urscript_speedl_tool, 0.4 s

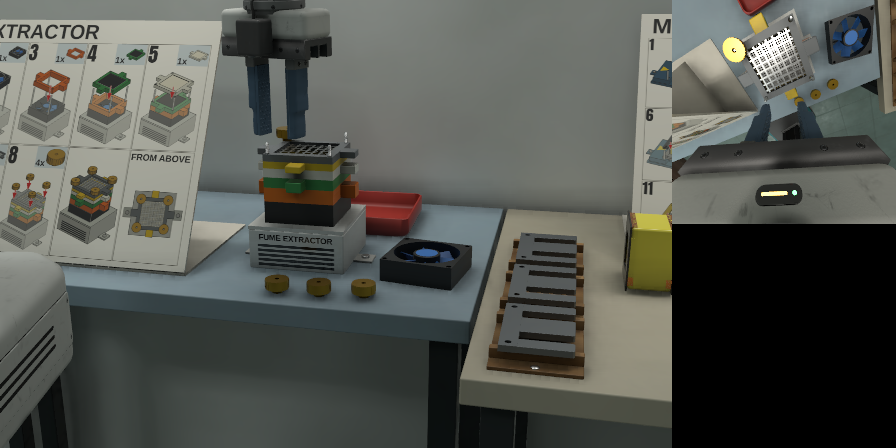R -63 176 929, 1 100 0, 82 -1 -58, 36. Base. Camera 1141, 0 30 96, 100 1 0

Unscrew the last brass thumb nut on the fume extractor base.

speedl(in_tool([0.148, -0.111, 0.001, 0.00, 0.00, 0.96]), a=5)
rq_move(172)
set_base([0.000, 0.000, 0.000])
